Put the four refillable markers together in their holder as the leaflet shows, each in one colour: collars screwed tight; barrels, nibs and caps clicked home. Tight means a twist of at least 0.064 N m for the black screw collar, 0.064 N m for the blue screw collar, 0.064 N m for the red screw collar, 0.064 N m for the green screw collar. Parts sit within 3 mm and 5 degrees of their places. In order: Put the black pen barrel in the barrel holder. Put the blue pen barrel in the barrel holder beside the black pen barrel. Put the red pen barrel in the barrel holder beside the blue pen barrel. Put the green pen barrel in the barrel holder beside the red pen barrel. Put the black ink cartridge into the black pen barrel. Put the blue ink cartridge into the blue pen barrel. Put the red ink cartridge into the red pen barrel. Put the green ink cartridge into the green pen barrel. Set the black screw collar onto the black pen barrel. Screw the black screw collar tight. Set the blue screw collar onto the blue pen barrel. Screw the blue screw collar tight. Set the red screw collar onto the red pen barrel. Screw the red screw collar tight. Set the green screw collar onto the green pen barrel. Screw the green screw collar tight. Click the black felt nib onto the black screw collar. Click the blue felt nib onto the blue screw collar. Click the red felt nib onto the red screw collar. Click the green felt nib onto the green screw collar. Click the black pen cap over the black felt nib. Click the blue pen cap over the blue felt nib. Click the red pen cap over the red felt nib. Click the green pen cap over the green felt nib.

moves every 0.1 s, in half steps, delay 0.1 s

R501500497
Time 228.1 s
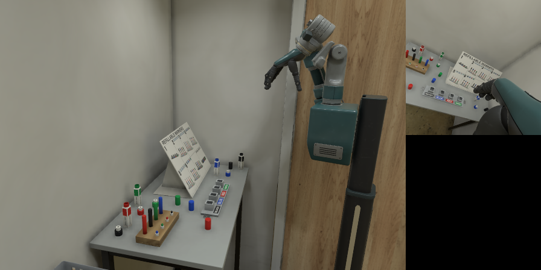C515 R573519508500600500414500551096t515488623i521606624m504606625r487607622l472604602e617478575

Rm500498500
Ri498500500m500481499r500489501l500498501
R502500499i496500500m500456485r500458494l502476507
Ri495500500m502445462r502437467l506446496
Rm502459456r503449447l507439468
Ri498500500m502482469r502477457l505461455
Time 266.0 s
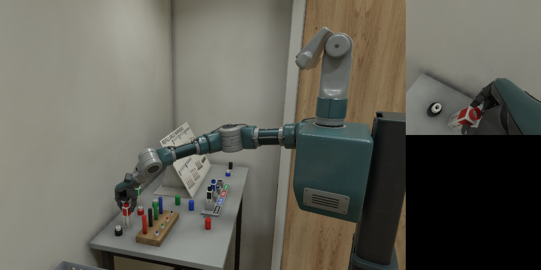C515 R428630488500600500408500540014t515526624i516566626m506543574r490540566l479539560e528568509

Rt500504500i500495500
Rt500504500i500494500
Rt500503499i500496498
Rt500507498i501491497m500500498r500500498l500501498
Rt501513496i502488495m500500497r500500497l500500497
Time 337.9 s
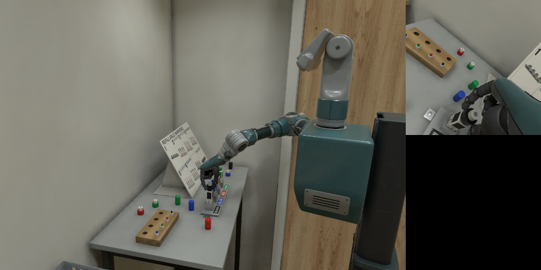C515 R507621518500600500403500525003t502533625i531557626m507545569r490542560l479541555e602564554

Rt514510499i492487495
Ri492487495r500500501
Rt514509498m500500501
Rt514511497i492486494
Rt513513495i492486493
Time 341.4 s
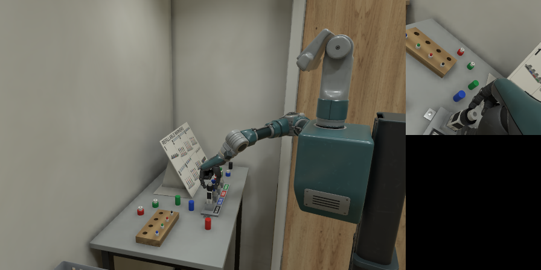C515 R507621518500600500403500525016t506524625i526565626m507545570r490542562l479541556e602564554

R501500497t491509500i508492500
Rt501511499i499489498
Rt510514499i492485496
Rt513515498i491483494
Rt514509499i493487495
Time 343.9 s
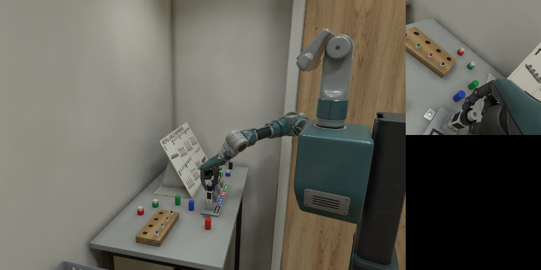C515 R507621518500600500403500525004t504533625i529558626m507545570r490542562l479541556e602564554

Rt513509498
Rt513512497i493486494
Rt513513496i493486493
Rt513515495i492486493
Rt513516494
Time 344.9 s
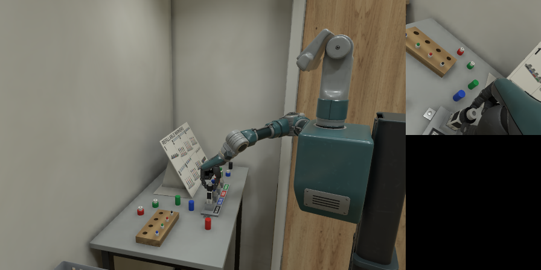C515 R507621518500600500403500525014t517525625i515564626m507545570r490542562l479541556e602564554

Rt497497500i503503500
Rt490500500i509500500
Rt484504500i514496500
Rt485508500i514493500
Rt493509499i507492499
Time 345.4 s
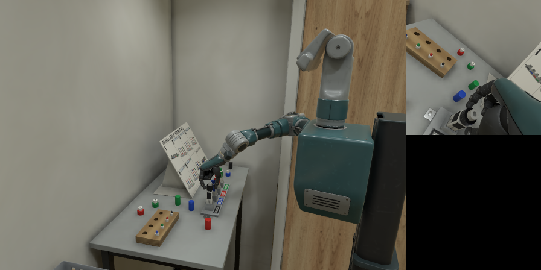C515 R507621518500600500403500525013t502526625i529563626m507545570r490542562l479541556e602564554

Rt503512499i498488498
R501500497t511515498i492485496
Rt512515498i491484495
Rt513509499i492487495
Rt514509498
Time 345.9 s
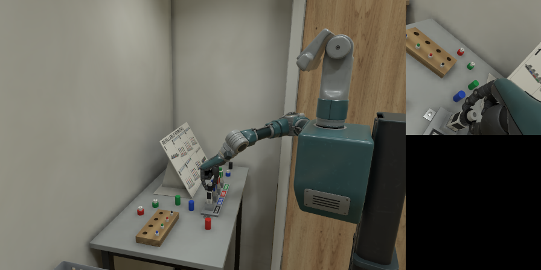C515 R507621518500600500403500525003t504533625i529557626m507545570r490542562l479541556e602564554

Rt514510497i492487494
Rt514512496i492487493
Rt514514495i492486493
Ri492485493
Rt512516495
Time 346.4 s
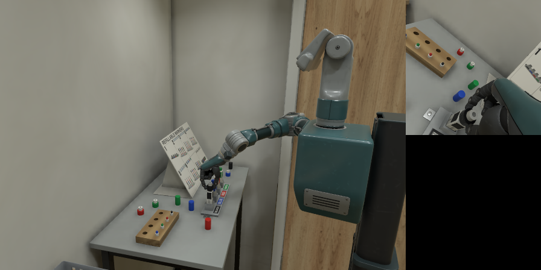C515 R507621518500600500403500525010t511528625i521561626m507545570r490542562l479541556e602564554

Ri497484494
Rt508519494
Rt502499499i499503500
Rt501496499i499506500
Rt498496500i501505500
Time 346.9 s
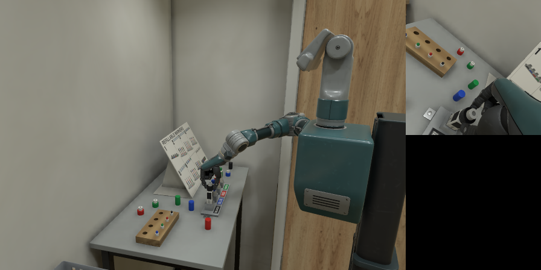C515 R507621518500600500403500525015t518525624i515564625m507545570r490542562l479541556e602564554

Rt492498500i506503500
Rt486502500i513498500
Rt484507500i515494500
Rt489509500i510492500
Rt499511500i501490499
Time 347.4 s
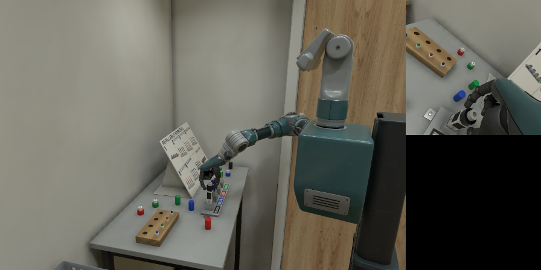C515 R507621518500600500403500525010t500528625i531561626m507545570r490542562l479541556e602564554

Rt508514499i493486497
Rt513515498i491484495
Rt514509499i493487495
Ri493487495
Rt513509498i492487494
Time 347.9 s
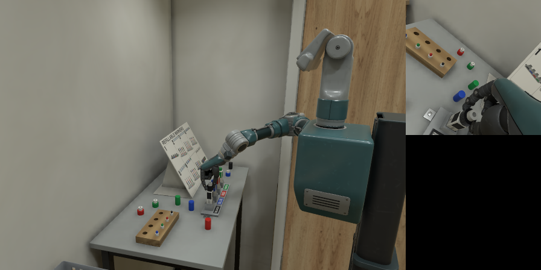C515 R507621518500600500403499525005t505532625i528558626m507545570r490542562l479541556e602564554

Rt513511497
Rt513513495i493486493
Rt513514495i494485494
Rt512516494i494485493
Rt511517495i495484494
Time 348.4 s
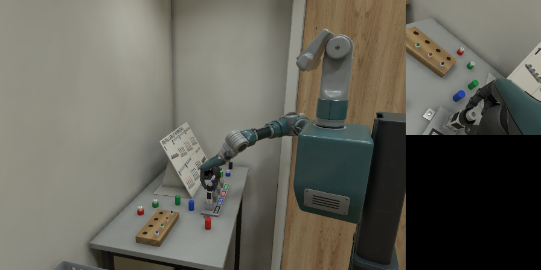C515 R507621518500600500403500525010t512528625i520561626m507545570r490542562l479541556e602564554

Rt510518494
Rt504499499i498502500
Rt501496499i499505500
Rt500496500i500506500
Rt496498500i504504500
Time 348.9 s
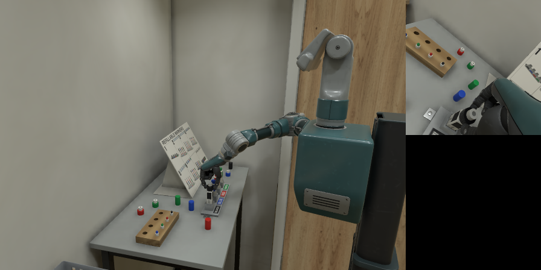C515 R507621518500600500403500525018t517523624i515566626m507545570r490542562l479541556e602564554

Rt489501500i511500500
R502500499t484506500i515495500
Rt486508500i513493500
Rt495509500i505491499
Rt505512499i496487497
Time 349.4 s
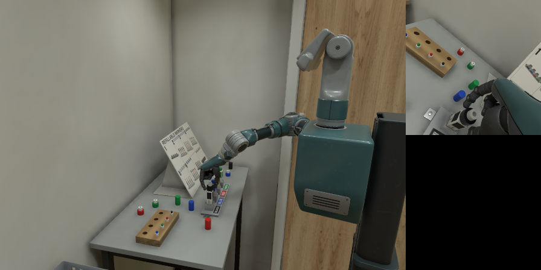C515 R507621518500600500403500525006t501531624i532559625m507545570r490542562l479541556e602564554

Rt512515498i491484495
Rt514510499
hold
Rt513509498i492487495
Rt513511497i492486494
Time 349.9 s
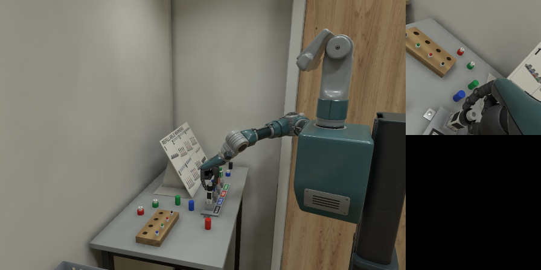C515 R507621518500600500403499525005t506532625i529558626m507545570r490542562l479541556e603564554

Rt513512496i492486494
Rt513514495i493485493
hold
Rt512517494i495484493
Ri497484494
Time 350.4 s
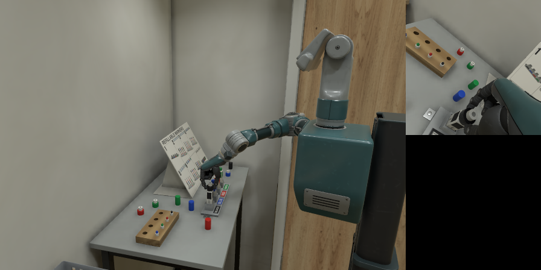C515 R507621518500600500403500525011t514527625i518561626m507545570r490542562l479541556e603564554

Rt505500500i496501500
Rt502498499i498504500
Rt501496499i499506500
Rt499497500i502504500
R499500498t492499500i508501500
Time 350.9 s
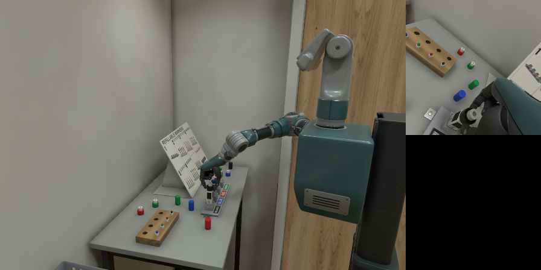C515 R507621518500600500403500525018t516523624i517567626m507545570r490542562l479541556e602564554

Rt485504500i513496500
Rt484508500i514493500
Rt491509500i509492500
Rt501511499i500489498
Rt510514499i493485496
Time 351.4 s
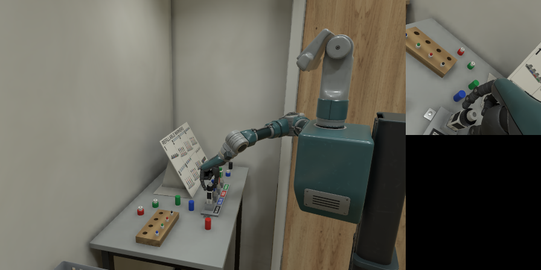C515 R507621518500600500403500525003t502533624i531557625m507545570r490542562l479541556e602564554

Rt512515497i490484494
Rt514509499i492487495
Ri492487495
Rt514509498i493487494
Rt513511497i492487494
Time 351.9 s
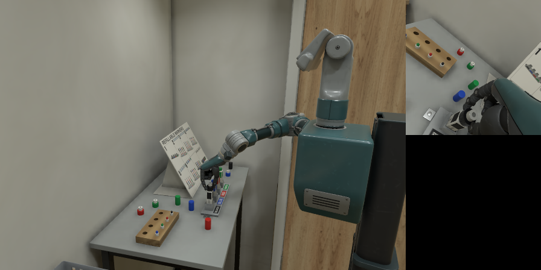C515 R507621518499600500403499525005t506531625i527559626m507545570r490542562l479541556e602564554

Rt513513495i493486493
Rt513514495i494485494
Rt512516495i496485494
Rt511517494i497484494
hold
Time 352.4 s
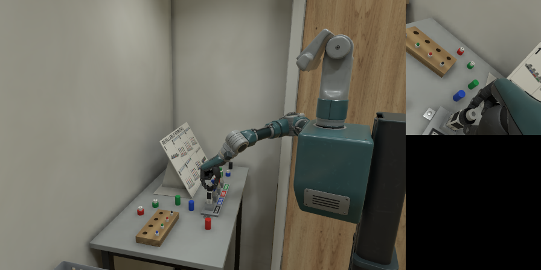C515 R507621518500600500403500525011t514527625i518561626m507545570r490542562l479541556e603564554

Rt503499499i497503500
Rt502496500i499506500
Rt500496500i500506500
Rt495498500i506503500
Rt488502500i512499500
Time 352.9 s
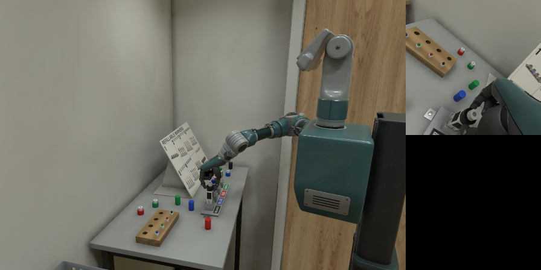C515 R507621518500600500403500525018t514523624i519567626m507545570r490542562l479541556e602564554

Rt484506500i515494500
Rt487509500i511492500
Rt496510500i503491499
Rt507513499i495487497
Rt513515498i491484495
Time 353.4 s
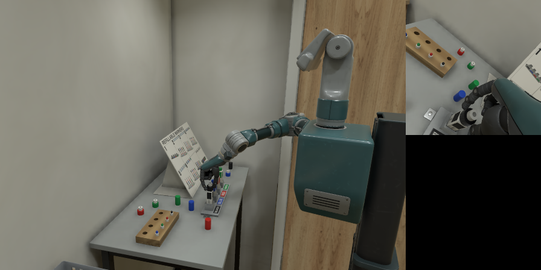C515 R507621518500600500403500525002t502534625i530557625m507545570r490542562l479541556e602564554

Rt514509499i492487496
Ri492487495
Rt513509498i492487494
Rt512511497
Rt513512495i493486493
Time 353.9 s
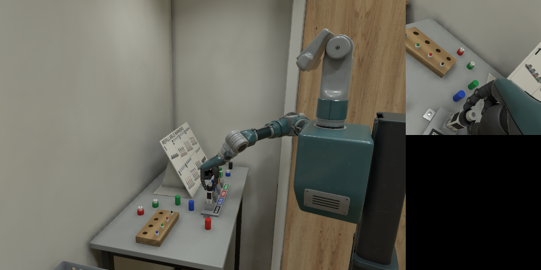C515 R507621518499600500403499525006t506531625i527559626m507545570r490542562l479541556e602564554

Rt513514495i493486493
Rt513515495
Rt512517495i496484494
hold
Rt504499499i496502500
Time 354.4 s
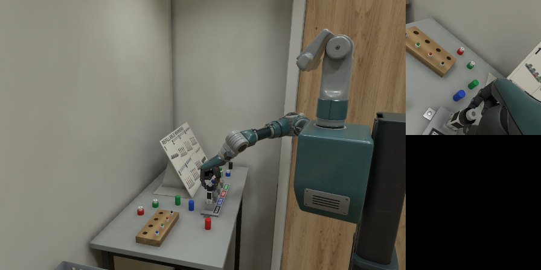C515 R507621518500600500403500525011t514527625i518561626m507545570r490542562l479541556e603564554

Rt503497499i497504500
Rt502496499i497505500
Rt498497500i502504500
Rt491500500i510501500
Rt485505500i515496500
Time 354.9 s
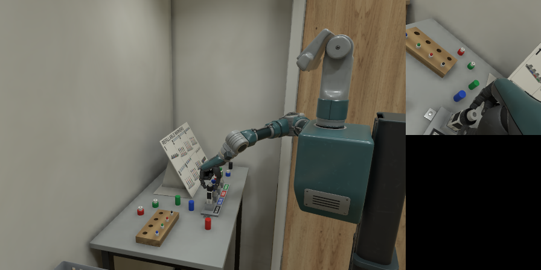C515 R507621518500600500403500525018t513522624i519567626m507545570r490542562l479541556e602564554

Rt485508500i514493500
Rt493509500i507492499
Rt503512500i498488498
Rt511515499i492485496
Rt512515498i491484495
